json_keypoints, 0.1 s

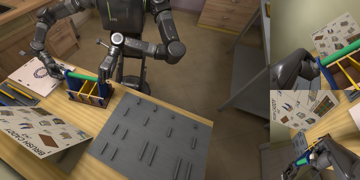R 462 -248 179, 9 100 2, 60 -4 -80, 20, tips 15 27 124, 20 62 125, 3 63 125, -12 56 122, -28 59 109. L 476 -8 185, 41 -17 -90, -91 6 -42, 14, tips 15 -25 124, 15 -64 125, 7 -45 63, -10 -43 56, -22 -42 51. Base. Camera 868 255 720, -56 -12 -82, -19 98 -1
{"right": {"points": [451.3, -367.3, 176.2, 450.1, -247.0, 194.6, 474.5, -248.6, 162.4], "thumb": [14.8, 27.3, 124.3], "index": [20.2, 62.3, 125.4], "middle": [3.3, 63.1, 125.1], "ring": [-12.2, 56.0, 122.0], "little": [-27.6, 58.5, 109.2]}, "left": {"points": [427.4, 13.0, 293.2, 460.5, -6.5, 178.2, 491.6, -8.6, 192.7], "thumb": [14.7, -25.1, 124.3], "index": [15.0, -63.9, 125.4], "middle": [6.6, -44.9, 62.6], "ring": [-10.0, -43.1, 55.8], "little": [-22.0, -41.5, 50.7]}, "base": [0.0, 0.0, 0.000]}

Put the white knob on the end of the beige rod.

{"right": {"points": [453.5, -367.3, 174.8, 460.5, -247.8, 189.5, 466.1, -247.8, 164.3], "thumb": [16.9, 55.1, 115.0], "index": [19.7, 46.2, 119.5], "middle": [4.2, 52.6, 121.1], "little": [-27.5, 58.9, 109.3]}, "left": {"points": [427.3, 12.3, 293.0, 466.8, -7.7, 181.0, 485.2, -9.0, 189.6], "thumb": [16.3, -45.3, 118.6], "index": [18.2, -42.9, 117.7], "middle": [6.6, -45.0, 62.5], "ring": [-10.2, -43.3, 55.7], "little": [-21.7, -41.5, 50.6]}, "base": [-0.1, -0.1, 0.000]}
